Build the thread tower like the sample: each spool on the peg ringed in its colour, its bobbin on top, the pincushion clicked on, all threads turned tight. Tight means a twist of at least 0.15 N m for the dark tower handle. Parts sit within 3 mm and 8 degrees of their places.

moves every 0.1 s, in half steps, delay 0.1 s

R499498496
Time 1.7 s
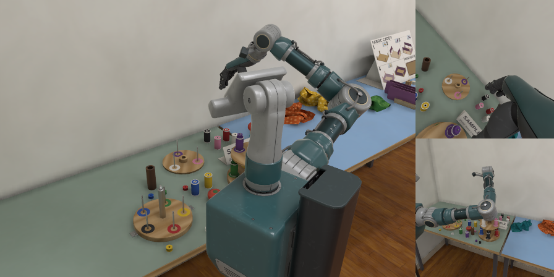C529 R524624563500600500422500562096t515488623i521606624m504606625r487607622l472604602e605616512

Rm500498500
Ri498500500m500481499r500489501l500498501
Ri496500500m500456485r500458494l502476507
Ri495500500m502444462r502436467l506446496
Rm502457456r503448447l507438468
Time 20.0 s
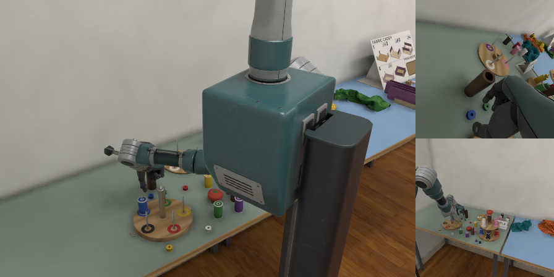C529 R447702530500600500541500591024t515520624i515574626m506543574r490540566l478539559e516646480

hold
hold
R502512498t500501500i500498500
R502526498t501506499i501494499m500500499r500500499
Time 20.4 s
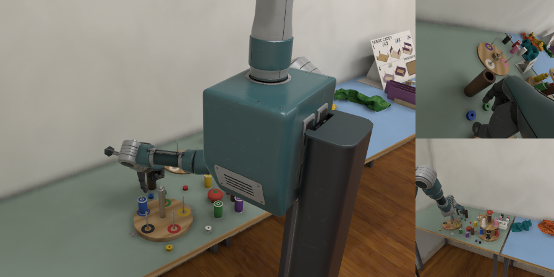C529 R447703531500600500541500591024t515520624i515574626m506543574r490540566l478539559e516646480

R501536496t500502500i500497500m499500500r499500500
R502536498t500503500i500497500m499500500r499500500
R502532498t500506499i500493499m500500498r500500498l501500499
R502522498t500500501i500501500m501500500r501500500l501500500
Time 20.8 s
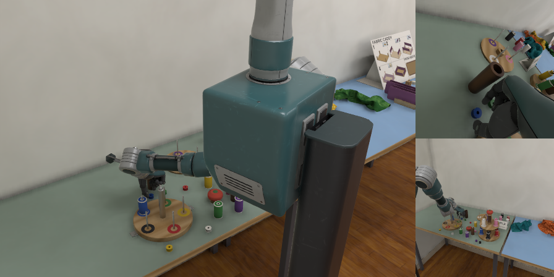C529 R447710531500600500541500591019t515523624i515570625m506543574r489540566l478539559e515646479

R499510496t500499500i500502500
Rm500500502r500500501
hold
R502498498
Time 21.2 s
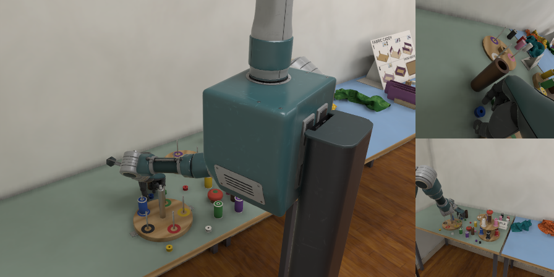C529 R447713531500600500541500591019t515523624i515571625m506543574r490540566l479539559e514645479

hold
R502502498
R502506498
R500508498
R500508498
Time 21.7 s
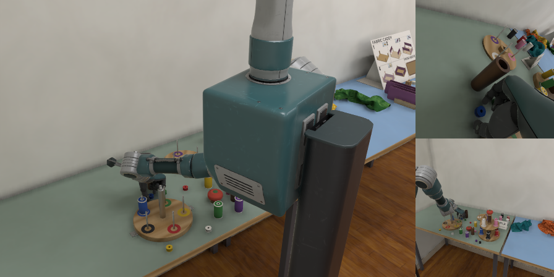C529 R447714531500600500541500591019t515523624i515571625m506543575r490540566l479539559e514645479

R502498498
R501498496
hold
hold
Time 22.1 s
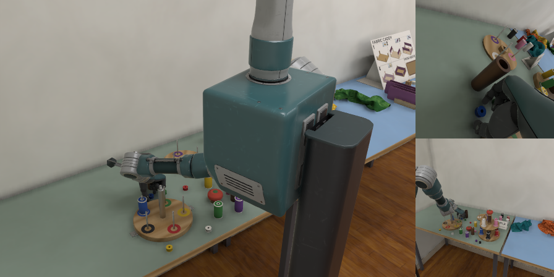C529 R447714531500600500541500591019t515523624i515571625m506543575r490540566l479539559e514645479

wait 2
Rt500501500i500498500
Rt500504500i500496500
Ri500496500
Rt500504500i500495500
Rt500503500i500495500
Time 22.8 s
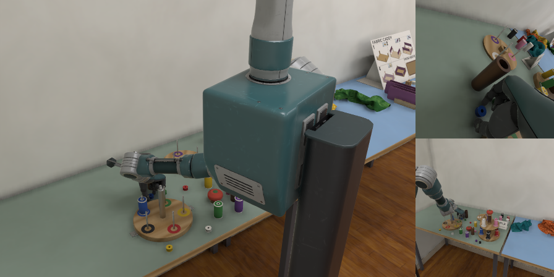C529 R447714531500600500541500591014t515527624i515568625m506543575r490540566l479539559e514645479

Rt500503500i500495500
Rt500503500i500495500
Rt500503500i500495500
Rt500503500i501494500
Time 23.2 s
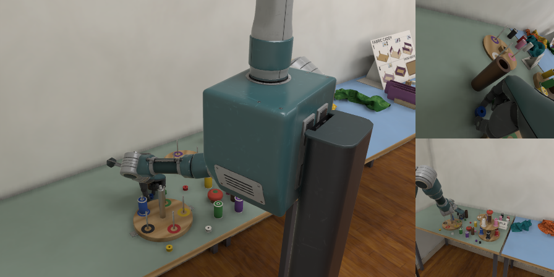C529 R447714531500600500541500591009t515530624i515563626m506543575r490540566l479539559e514645479

Rt500502500i500496499m500500499
Rt500506498i501492497m500500498r500500498l500500499
Rt501511497i502489496m500500497r500500497l500500497
R499498496m500500497
